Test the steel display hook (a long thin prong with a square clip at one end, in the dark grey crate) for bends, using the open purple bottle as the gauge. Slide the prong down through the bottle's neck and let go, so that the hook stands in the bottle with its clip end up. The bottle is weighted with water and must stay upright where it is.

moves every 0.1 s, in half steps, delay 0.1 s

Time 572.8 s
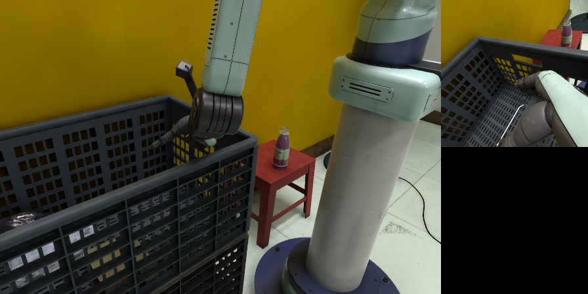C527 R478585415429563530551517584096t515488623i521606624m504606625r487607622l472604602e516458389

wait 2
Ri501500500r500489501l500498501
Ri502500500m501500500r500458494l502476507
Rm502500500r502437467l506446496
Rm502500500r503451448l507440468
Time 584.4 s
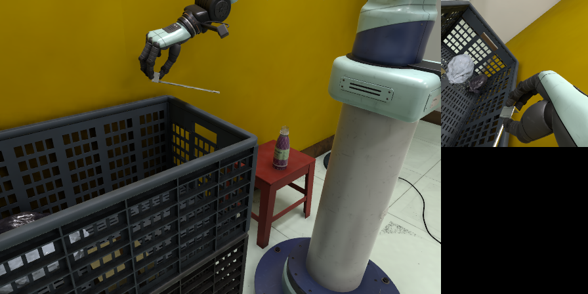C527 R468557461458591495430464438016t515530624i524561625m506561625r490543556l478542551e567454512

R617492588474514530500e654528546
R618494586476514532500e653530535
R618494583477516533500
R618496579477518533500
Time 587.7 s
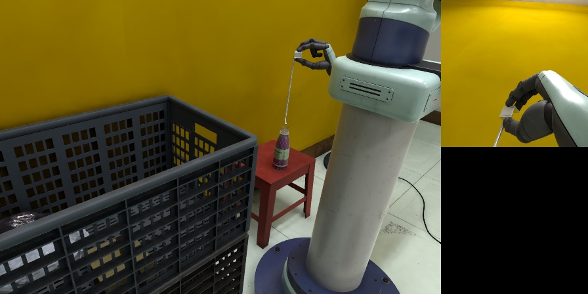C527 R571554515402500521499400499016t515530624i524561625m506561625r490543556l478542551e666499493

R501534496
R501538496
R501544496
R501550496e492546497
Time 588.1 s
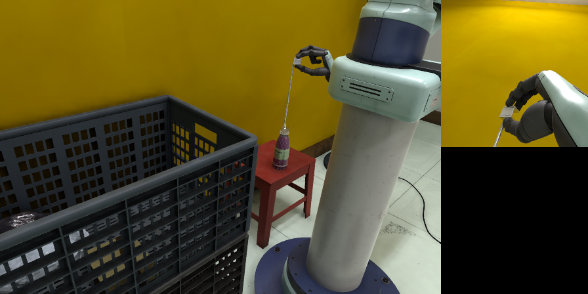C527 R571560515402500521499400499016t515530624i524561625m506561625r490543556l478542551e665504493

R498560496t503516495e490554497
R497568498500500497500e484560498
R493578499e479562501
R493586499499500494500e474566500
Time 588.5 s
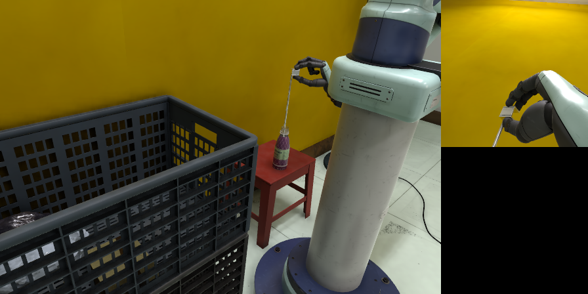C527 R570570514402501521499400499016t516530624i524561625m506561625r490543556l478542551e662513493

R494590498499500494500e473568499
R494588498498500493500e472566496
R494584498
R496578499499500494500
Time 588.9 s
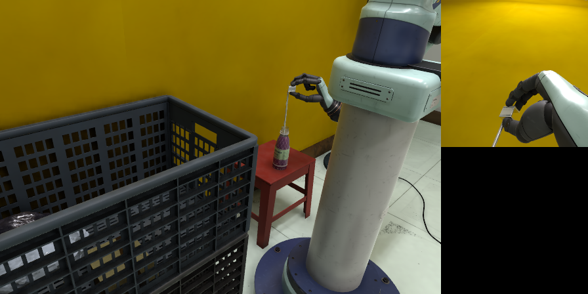C527 R569587514402504521496400500016t516530624i524561625m506561625r490543556l478542551e658524493

R498568499499500494500
R498556499
R500544500
R500532500
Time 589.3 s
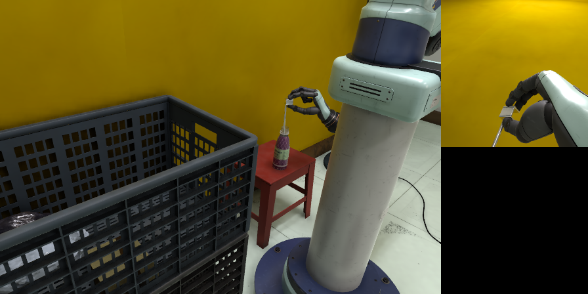C527 R569595514402506521494400500016t516530624i524561625m506561625r490543556l478542551e654532492

R500520500
hold
hold
hold
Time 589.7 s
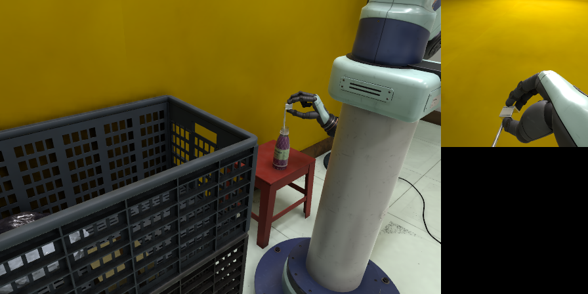C527 R569598514402506521494400500016t516530624i524561625m506561625r490543556l478542551e652534492

hold
Rt500508498i499496499m500497499
Rt499500500i500499500m500499500
Rt500498500i500502500m500502500
Rt500496500i500504500m500504500
Rt500491500i500512500m500513500r500499502l500499501
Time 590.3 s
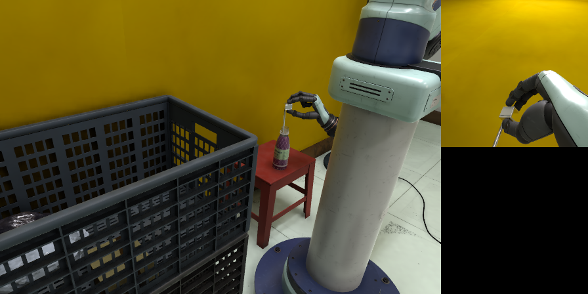C527 R569597514402506521494400500024t516525624i524565625m506564626r490543556l478542551e653534492

Rt500486500i500514500m500515500r500500504l501498505
Rt500491500r500499504l500499503
Rt499497500m500504500r500497504l501498505
Rr500498504
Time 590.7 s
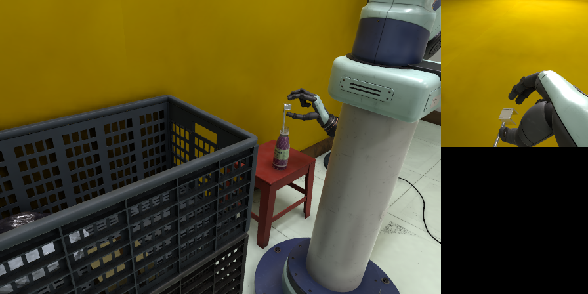C527 R569597514402506521494400500047t516515625i524577625m506577626r490541561l478540555e653534492

Rr500499505l501499504
Rl500500502
Rl500500502
Rl500500501
R503500500
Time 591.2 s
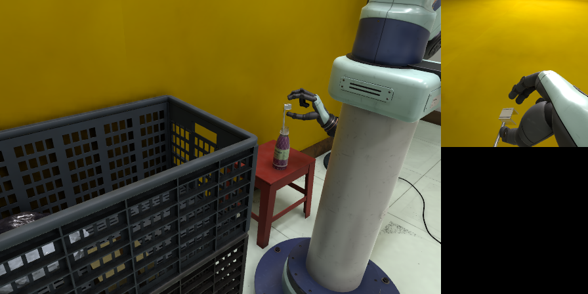C527 R569597514402506521494400500046t515516625i524577625m506577626r490540566l479539560e653534492

R508500499
R521500496
R536496493e521492486
R551492489
R565482487
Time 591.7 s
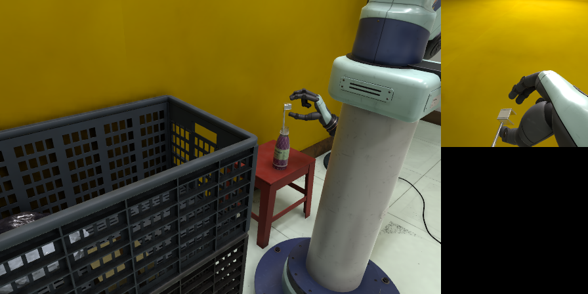C527 R574597513402506521493400500046t515516625i524577625m506577626r490540566l479539560e655533490

R576470483
R580454481
R579442483
R567438486e548434484
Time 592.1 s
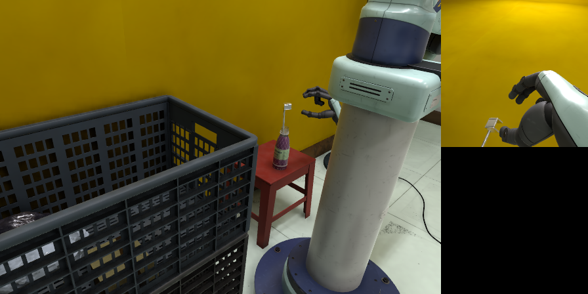C527 R586591510403507521493400500046t515516625i524577625m506577626r490540566l479539560e662525488

R551442489
R533456493
R518474496
hold
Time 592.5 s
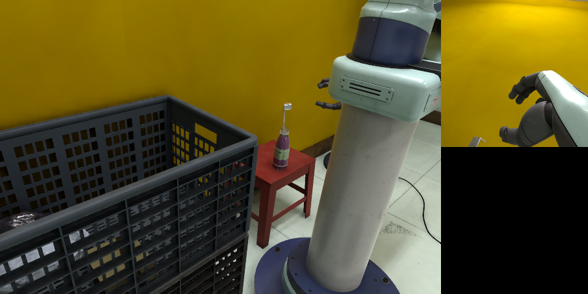C527 R593583509403507521493400500046t515516625i524577625m506577626r490540566l479539560e667516486

R503496500
hold
hold
hold
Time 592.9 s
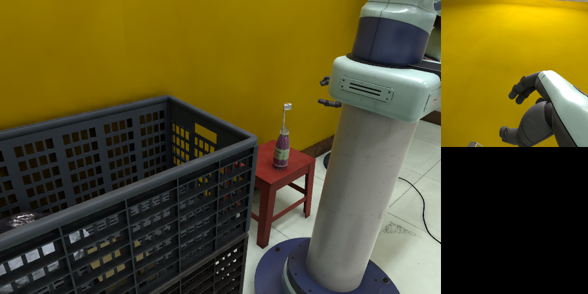C527 R593582508402506521493400500046t515516625i524577625m506577626r490540566l479539560e668516486

hold
hold
hold
hold
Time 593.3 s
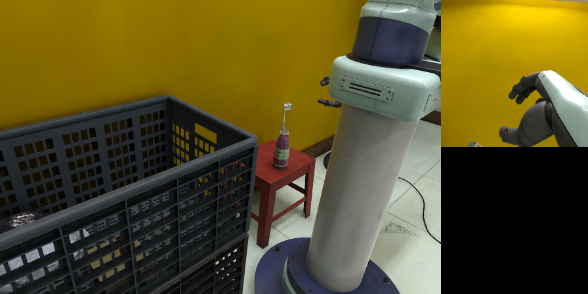C527 R593582508402506521494400500046t515516625i524577625m506577626r490540566l479539560e668516486

hold
hold
hold
hold
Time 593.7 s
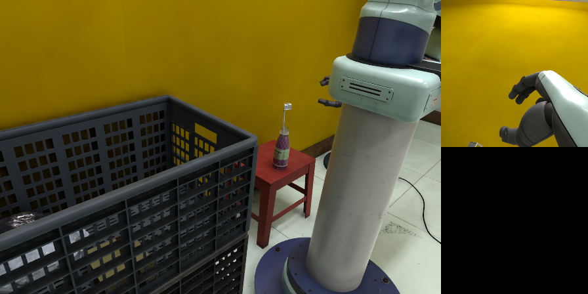C527 R593582508402506521494400500046t515516625i524577625m506577626r490540566l479539560e668516486

done
